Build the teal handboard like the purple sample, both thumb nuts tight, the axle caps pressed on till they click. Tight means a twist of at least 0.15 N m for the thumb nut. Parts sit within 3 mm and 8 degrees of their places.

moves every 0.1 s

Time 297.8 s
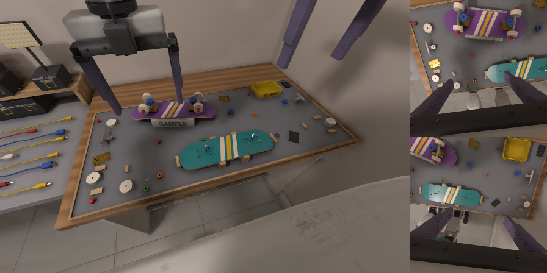C552 R557534329500600500596500528128e606476273 L469554316500600500596500528128e411512275

hold
R500498500 L500498500
R500492500e500492500 L500492500e500492500
R500484500e500483500 L500484500e500484500
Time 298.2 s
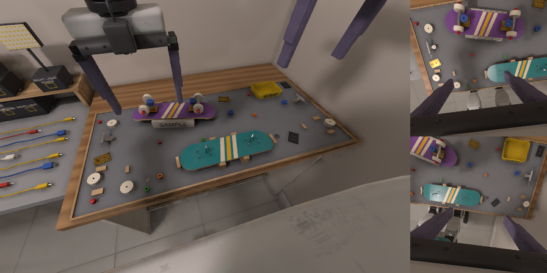C552 R557533329500600500596500528128e606477273 L469554316500600500596500528128e411513275

R500478500e500479500 L500478500e500479500
R500474500e499478500 L500475500e501477500
R500475500e499478500 L500475500e501477500
R500478500e499479500 L500477500e500478500
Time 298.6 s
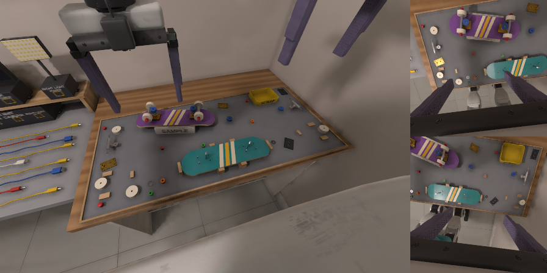C552 R557532329500600500596500528128e606477273 L469552316500600500596500528128e412512275

R500481500e500480500 L500480500e500480500
R500481500e500480500 L500481500e500480500
R500480500e500480500 L500481500e500480500
R500480500e500480500 L500480500e500480500
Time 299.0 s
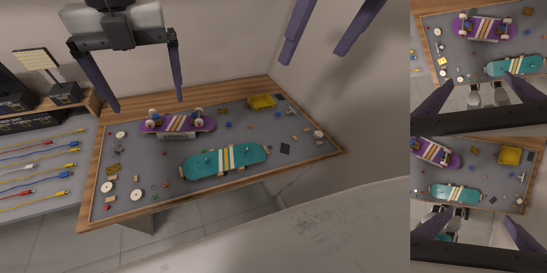C552 R557532329500600500596500528128e606477273 L469552316500600500596500528128e412512275

R500483500e501481500 L500482500e499481500
R500489500e502483501 L500488500e498485500
R500495500
hold
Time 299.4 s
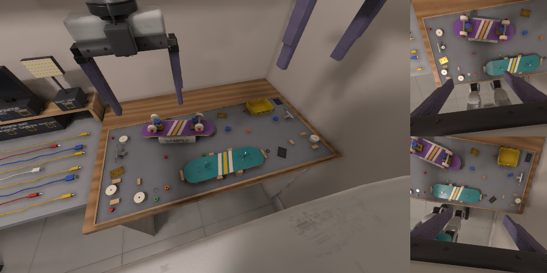C552 R557534329500600500596500528128e606476273 L469554316500600500596500528128e411512275

hold
hold
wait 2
R501500500
R504500499500501500500
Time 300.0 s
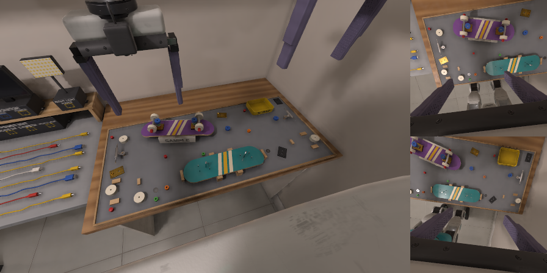C552 R557534329500600500596500528128e606476273 L469554316500600500596500528128e411512275

R508500497
R512500495500502501500e507502491
R516500493499503501500e509502488
R518500491499503501500e511504488
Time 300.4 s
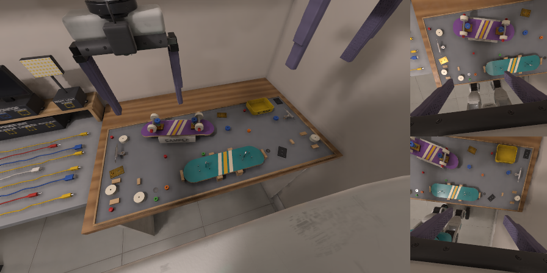C552 R562534327499600500597501525128e610477269 L469554316500600500596500528128e411512275

R520501489499503501500e514506486
R522503488498504501500e515508485
R523505487498505502500e517511484
R524508488498506504500e519515483
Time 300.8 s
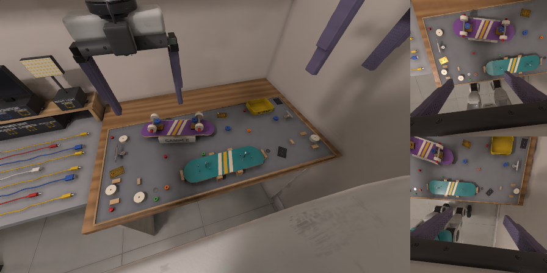C552 R571535323497600498598504520128e617481263 L469554316500600500596500528128e411512275

R525512491499508506500e521520484
R523516494499509507500e522525486
R519520495498509508500e521529489
R515524495497508508500e520533492
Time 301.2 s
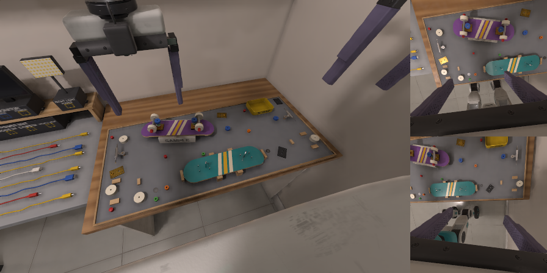C552 R582542319484599497599516506128e627493256 L469554316500600500596500528128e411512275

R509527496497506508500
R501530496496504509500e515537500
R493531497496502509500e512539506
R486530498496501508500e509539510
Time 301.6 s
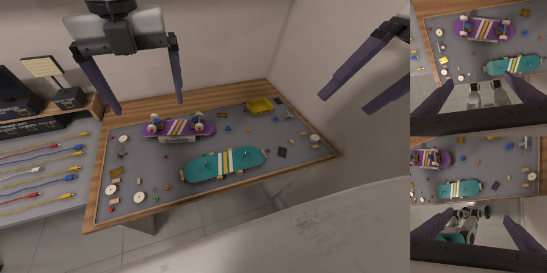C552 R583555317470595493595530498128e634510256 L469554316500600500596500528128e411512275

R480529499496499507500e505537515
R474530502496497506500e501536521
R470531507496497504500e497534527
R468530510496498502500e492533531
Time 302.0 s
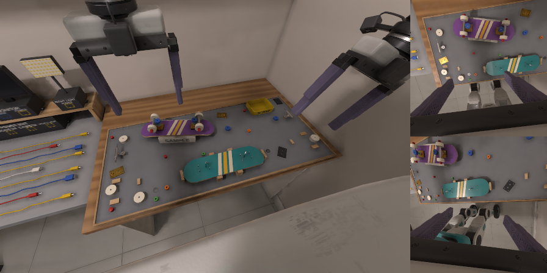C552 R572569318461591486592539499128e635526265 L469554316500600500596500528128e411512275

R465528511497497501500e489526532 Le500499499
R463526510499496499500e486518533
R460523511501495497500e482514536
R462520509501494496500e480508535
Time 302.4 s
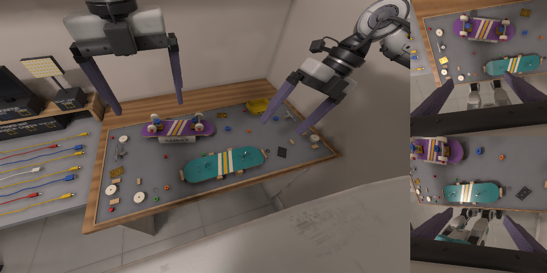C552 R558579322463591482592538502128e628536280 L469554316500600500596500528128e411512275

R466517507502494495500e479503532
R469514506504494493500e479496530
R472512506505494492500e478492528
R476509506505494492500e477491526
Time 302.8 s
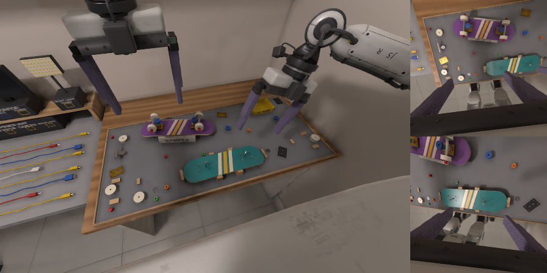C552 R542586326476595483595527514128e618534294 L469554316500600500596500528128e411511275

R480508506506495492500e479488522
R484507507506495492500e481487518 Le500499500
R487505507506495493500e482486515
R490504507506497493500e485487512
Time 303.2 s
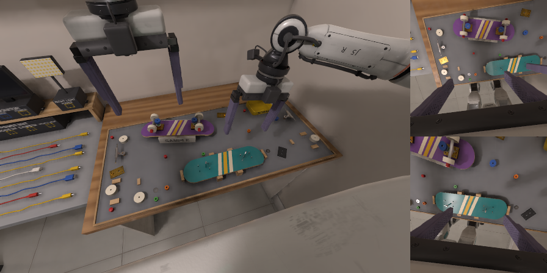C552 R534590329489599490596513523128e609529303 L469554316500600500596500528128e411511275

R493502506506497494500e485486510
R495501506505497495500e487488508
R497501505505498496500e491490505
R498500504504499497500e492492504
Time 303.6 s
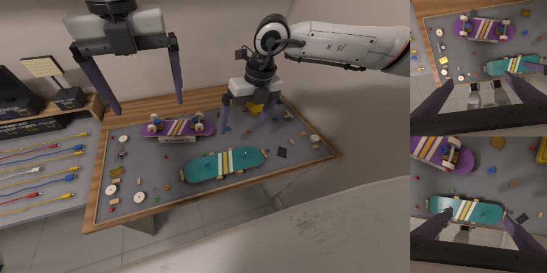C552 R532590331497600497596504527128e603524306 L469554316500600500596500528128e411511275

R498500502502499498500
R500500502
R500500501
hold
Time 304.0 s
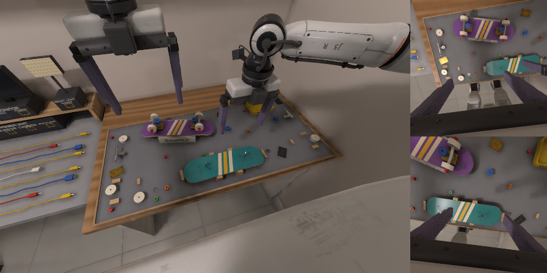C552 R531590332500600500596500528128e602522307 L469554316500600500596500528128e411511275

hold
B503500500
B512500499
R500501501500500499500 B522500498
B524500498
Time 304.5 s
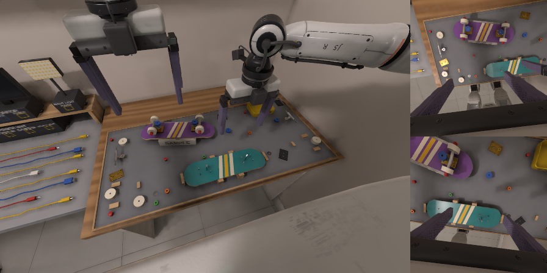C551 R531590332500600500596500528128e602523308 L469554316500600500596500528128e411511276

B515500499
hold
hold
hold
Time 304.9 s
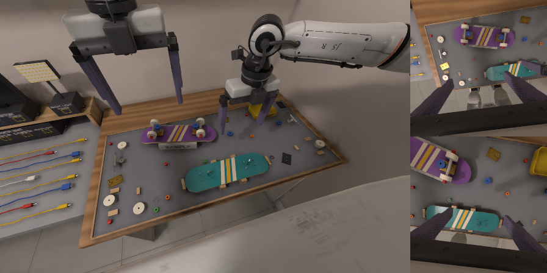C551 R531591332500600500596500528128e602523308 L469554316500600500596500528128e411511275

hold
hold
hold
R511506498500504500460 L492508495e489496493
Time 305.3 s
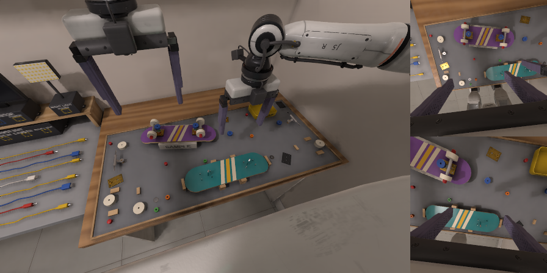C552 R531591332500600500596500528128e602522307 L469554316500600500596500528128e411511275

R523513497500509500460 L483518491e478493486
R533518495500512500460 L476526486e470498481
R540521494500514500500 L472531483
R543522493500516500460 L469533483
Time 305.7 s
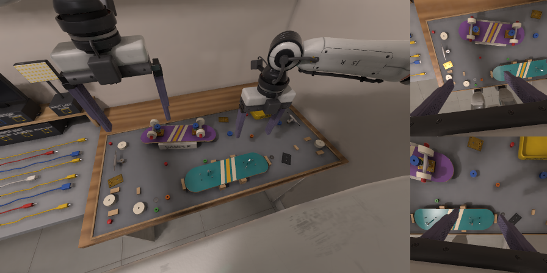C552 R545598330500600500599500511089e613526299 L459565311500600500596500528128e399512268

R544522494500516500462 L468533483
R544523494500516500500 L468533483
R543523493500516500500 L469534482
R543523494500516500500 L469534482
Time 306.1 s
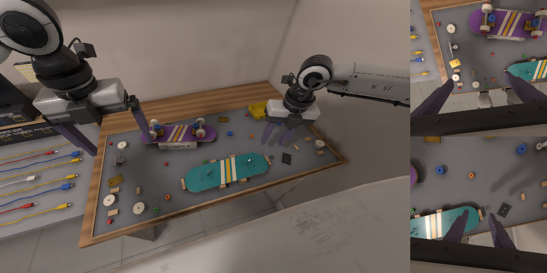C552 R562607328499600500599501489050e625531284 L447578304500600500596500528128e386521257

R543523494500516499500 L469533483
R541522494500515499500 L471532484e480512472
R536520495500514500500 L474530486e484514475
R524519497500509500500 L483524491e490516484
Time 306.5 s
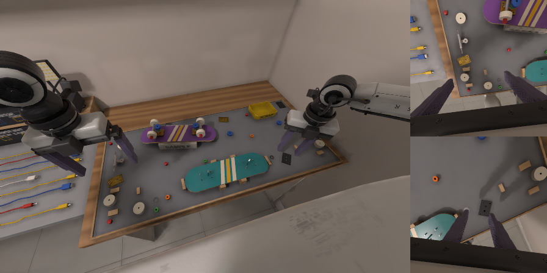C552 R580617325500600500594500466051e632532272 L433592297500600500596500528128e377528245

R511517499500504499500 L492519496e496510494
R504510500 L497510499e499503499
R501503500500500500500 Le501502500
L500500500
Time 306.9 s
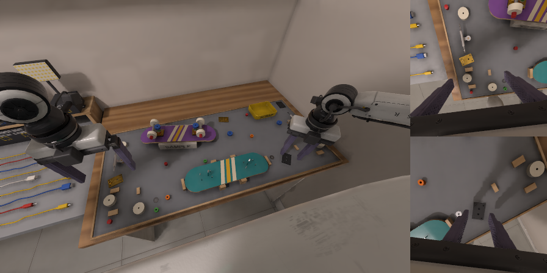C552 R585623325500600500592500460051e633533271 L430599295500600500596500528128e376531243

hold
R500502500
R500511500
R500520501
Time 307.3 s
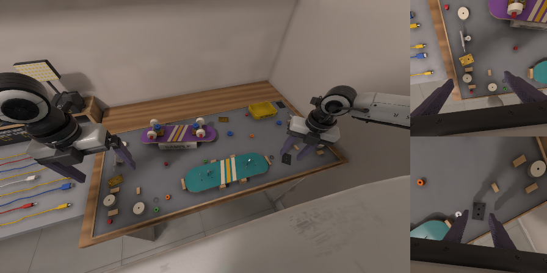C552 R585625325500600500592500460051e632533271 L430599295500600500596500528128e376531243

R500519501
R500512500
R500507500
R500504500
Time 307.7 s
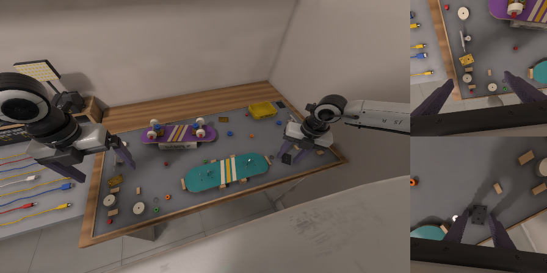C552 R585631325500600500592500461051e631534274 L430599295500600500596500528128e376531243

R500502500
hold
hold
hold
R500501500500500500473
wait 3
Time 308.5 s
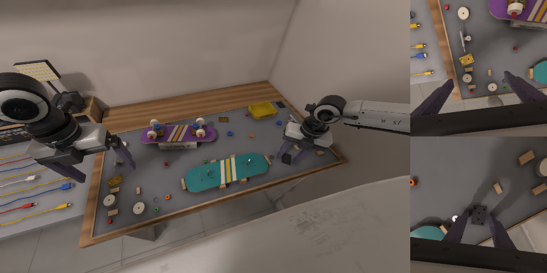C552 R585631325501600500592499461043e631534274 L430599295500600500596500528128e376531243

hold
hold
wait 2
R500494500
R499486499
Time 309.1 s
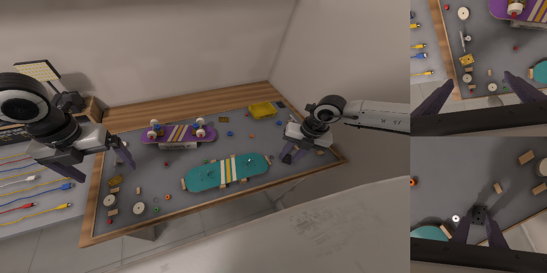C552 R585630325500600500592500461034e631534273 L430599295500600500596500528128e376531243

R489475497500503500500
R477468494500507500500
R467466492500510500500
R461468489500511500500 L500500500
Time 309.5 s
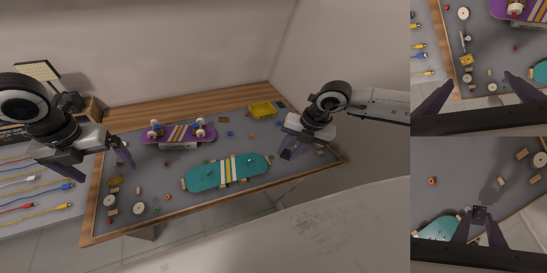C552 R576617322500600501588500452034e631532274 L430599295500600500596500528128e376531243

R457473488499513500500e489495524
R454480488499514501500e484494530
R451488487499515501500e479495535
R450494486500515501500e473497537
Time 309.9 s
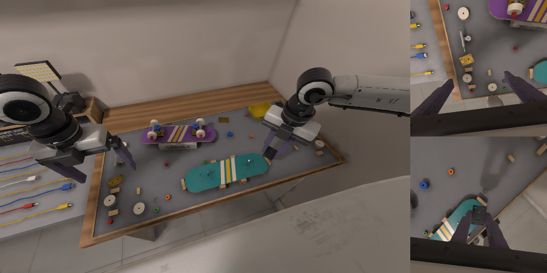C552 R556609317500600500576500435034e624531287 L430600295500600500596500528128e376532243

R449497487500515501500e468497538 Le499500500
R449499487500516501500e462498538
R449500486499516501500e459500536
R449500487500516501500e455500533
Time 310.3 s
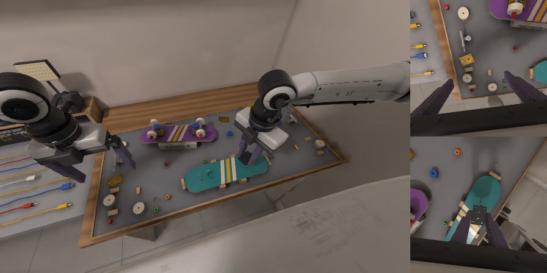C552 R533607311501600500558500419034e607530304 L430599295500600500596500528128e376531243

R449501487500516501500
R450501486500516501500
R451500487500515501500
R455502488500514501500
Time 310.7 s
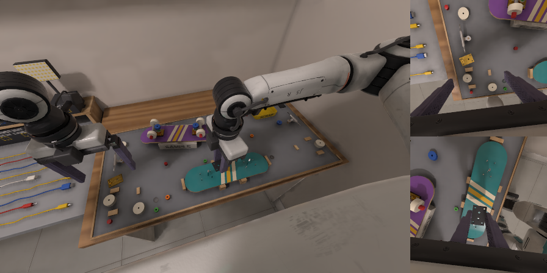C552 R511607305501600500537500407034e584530316 L430599295500600500596500528128e376531243

R469507492500509501500
R485512496500504501500
R495509499500502501500
hold
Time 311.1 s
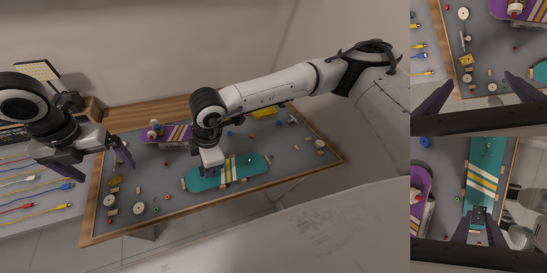C552 R502611303500600500528500404034e575533318 L430599295500600500596500528128e376531243

R500500500
hold
hold
R499501500
R499502500
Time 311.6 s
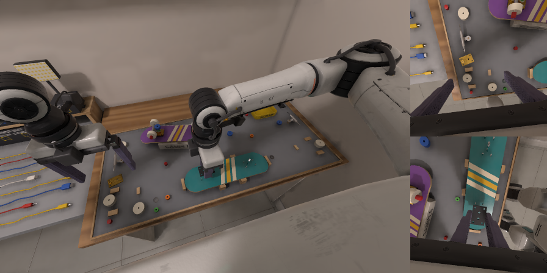C552 R502611303500600500528500404034e575533318 L430599295500600500596500528128e376531243

R499504500
R499505501
R500506500
R500506500
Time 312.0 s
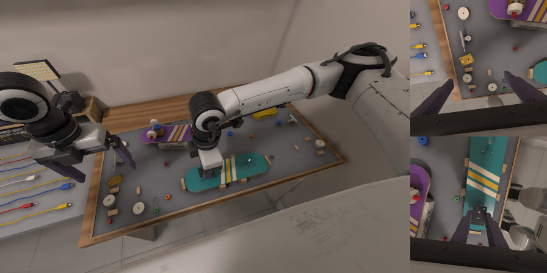C552 R502613303500600500528500404034e574534318 L430599295500600500596500528128e376531243

R500504500
hold
hold
hold
R500507500
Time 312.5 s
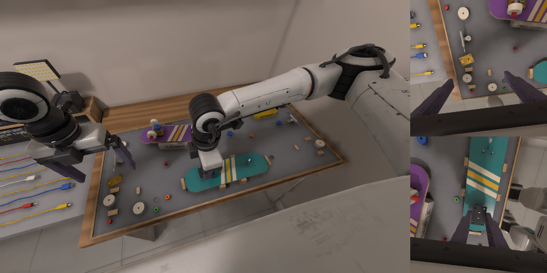C552 R502614303500600500528500404034e574535318 L430599295500600500596500528128e376531243

R500513500e499504500
R500515500e498504500
R500514500
R500512500
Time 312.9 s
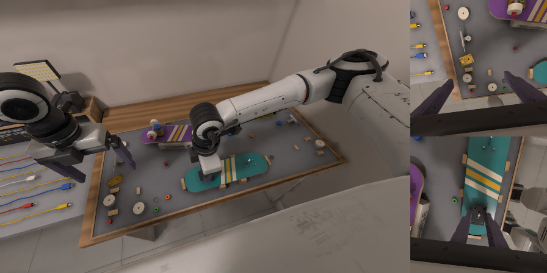C552 R502620303500600500528500404034e573537318 L430599295500600500596500528128e376531243

R500509500
R500507500
R500505500
R500503500
